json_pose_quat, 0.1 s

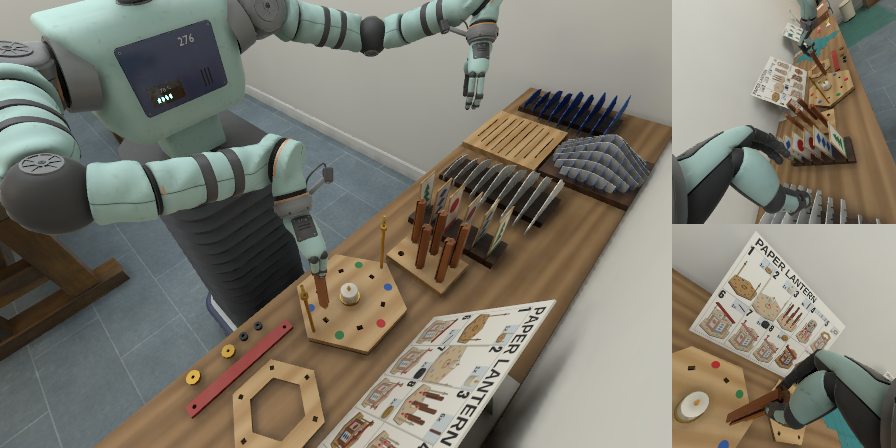R 493 -37 194, 1 -1 -100, 91 -42 2, 7, tips 13 25 104, 13 51 106, 5 37 53. L 458 491 292, 0 0 -100, -65 76 0, 46, tips 13 -10 105, 18 -68 106, 4 -69 105. Base. Camera 785 -234 689, -51 44 -74, 70 71 -7
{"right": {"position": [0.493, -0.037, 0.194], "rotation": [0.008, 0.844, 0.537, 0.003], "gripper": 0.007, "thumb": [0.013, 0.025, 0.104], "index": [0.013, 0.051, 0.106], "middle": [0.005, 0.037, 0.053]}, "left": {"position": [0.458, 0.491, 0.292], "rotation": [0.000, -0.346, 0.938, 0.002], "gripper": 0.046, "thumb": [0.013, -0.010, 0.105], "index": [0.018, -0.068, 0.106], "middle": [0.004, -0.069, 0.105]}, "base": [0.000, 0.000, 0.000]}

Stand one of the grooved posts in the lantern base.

{"right": {"position": [0.501, -0.049, 0.177], "rotation": [0.008, 0.860, 0.511, 0.002], "gripper": 0.000, "thumb": [0.014, 0.033, 0.102], "index": [0.014, 0.041, 0.103]}, "left": {"position": [0.457, 0.491, 0.292]}}
